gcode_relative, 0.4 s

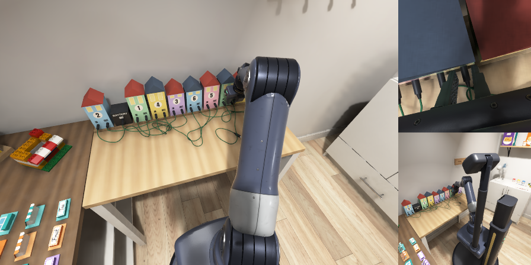R 657 -231 50, 43 0 -90, -1 -100 0, 24. Base. Head -16 48. Camera 17 130 601, 64 -19 -74, -28 -96 0

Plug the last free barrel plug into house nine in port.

G91 G1 X-6.9 Y0.8 Z7.4 A0.0 B0.1 C-0.7 S24.4
